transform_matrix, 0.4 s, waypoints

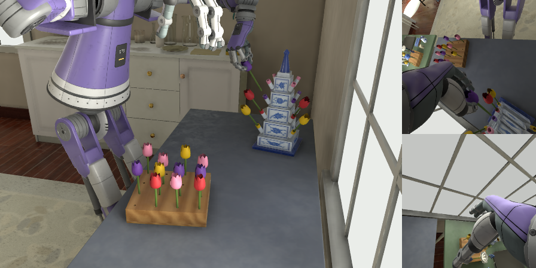R 538 -430 526, 0 0 -100, 97 -26 0, 96, tips 15 -12 123, 21 106 124, 4 106 125, -13 107 122. L 373 244 324, 32 30 -90, 29 87 39, 23, tips 15 -27 124, 24 -65 125, 6 -64 125, -10 -40 64. Base. Camera 836 -944 622, -43 81 -40, 88 47 1
right matrix: 0.257 0.966 0.003 0.538 0.966 -0.257 -0.003 -0.430 -0.002 0.004 -1.000 0.526; gripper: 0.096; thumb: 0.015 -0.012 0.123; index: 0.021 0.106 0.124; middle: 0.004 0.106 0.125; ring: -0.013 0.107 0.122
left matrix: -0.902 0.289 0.322 0.373 0.386 0.874 0.297 0.244 -0.196 0.392 -0.899 0.324; gripper: 0.023; thumb: 0.015 -0.027 0.124; index: 0.024 -0.065 0.125; middle: 0.006 -0.064 0.125; ring: -0.010 -0.040 0.064
base: 0.000 0.000 0.000

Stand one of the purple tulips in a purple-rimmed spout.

right matrix: 0.250 0.968 0.001 0.538 0.968 -0.250 -0.001 -0.431 -0.001 0.002 -1.000 0.526
left matrix: -0.901 0.288 0.324 0.378 0.387 0.873 0.298 0.249 -0.197 0.394 -0.898 0.314; gripper: 0.022; index: 0.024 -0.064 0.125; middle: 0.006 -0.063 0.125
